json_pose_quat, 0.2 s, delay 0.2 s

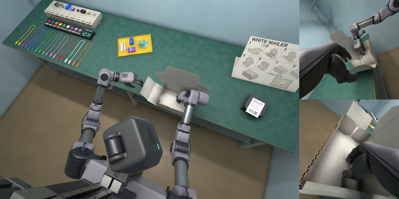R 599 -62 18, 0 -3 -100, 24 97 -3, 30, tips 15 24 124, 22 69 125, 5 69 125, -11 40 67, -27 37 60. L 560 252 153, 17 -46 -87, -30 82 -49, 52, tips 15 -14 124, 24 -80 125, 5 -81 125, -11 -40 66, -27 -37 59. Base. Camera 170 -109 1109, 31 23 -92, 39 -92 -10
{"right": {"position": [0.599, -0.062, 0.018], "rotation": [0.003, 0.121, 0.993, -0.014], "gripper": 0.030, "thumb": [0.015, 0.024, 0.124], "index": [0.022, 0.069, 0.125], "middle": [0.005, 0.069, 0.125], "ring": [-0.011, 0.040, 0.067], "little": [-0.027, 0.037, 0.060]}, "left": {"position": [0.560, 0.252, 0.153], "rotation": [0.047, -0.167, 0.953, -0.247], "gripper": 0.052, "thumb": [0.015, -0.014, 0.124], "index": [0.024, -0.080, 0.125], "middle": [0.005, -0.081, 0.125], "ring": [-0.011, -0.040, 0.066], "little": [-0.027, -0.037, 0.059]}, "base": [0.000, 0.000, 0.000]}

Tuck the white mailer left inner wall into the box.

{"right": {"position": [0.595, -0.065, 0.005], "rotation": [0.001, 0.123, 0.992, -0.027], "gripper": 0.035, "index": [0.024, 0.078, 0.128]}, "left": {"position": [0.566, 0.294, 0.129], "rotation": [0.033, -0.143, 0.967, -0.207], "thumb": [0.015, -0.013, 0.124], "ring": [-0.012, -0.040, 0.065], "little": [-0.027, -0.037, 0.060]}}
